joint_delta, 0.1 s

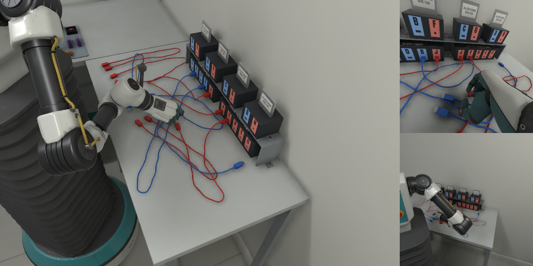R joints -47 31 123 -26 -64 123, 230 -410 39, 41 4 -91, 18 -98 3, 9, tips 17 30 107, 18 64 108, 7 43 74, -10 40 66, -21 39 59. Torso joints 452. Base. Camera -474 -752 825, 63 20 -75, 36 -93 6

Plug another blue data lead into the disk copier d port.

R504489485494514497501t500500500i500500500m500500500r500500500l500500500 B500500500
